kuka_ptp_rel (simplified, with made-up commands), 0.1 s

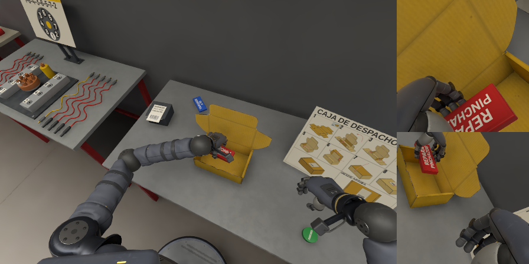R joints 53 68 -26 116 90 -84 1, 470 -291 1053, 0 0 -100, 76 64 0, 27, tips 15 25 124, 21 68 126, 4 67 125, -13 68 121, -28 70 109. L joints 61 23 -60 103 34 -93 56, 575 49 927, 0 0 -100, -100 9 0, 51, tips 15 -14 124, 21 -81 125, 4 -81 125, -13 -81 121, -28 -77 109. Torso joints 653. Base. Camera 196 -112 1702, 46 31 -83, 45 -89 -8

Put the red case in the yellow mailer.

R: PTP_REL {A1 -0.25, A2 0.07, A3 -0.03, A4 0.15, A5 -0.12, A6 0.24, A7 0.02}
R: GRIP(26.8)
L: PTP_REL {A1 -0.91, A2 -2.04, A3 -1.62, A4 -2.55, A5 -2.49, A6 1.15, A7 1.81}
L: GRIP(36.8)
SET_torso({t1 1.7})
